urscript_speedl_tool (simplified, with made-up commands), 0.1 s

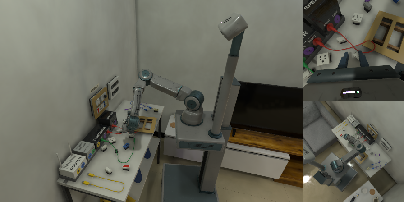R -162 885 1074, -24 78 58, 92 0 38, 31. Camera 961, 1 51 86, 100 -1 0

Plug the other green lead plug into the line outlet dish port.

speedl(in_tool([-0.088, 0.067, -0.039, -0.39, -0.07, 0.59]), a=5)
rq_move(182)
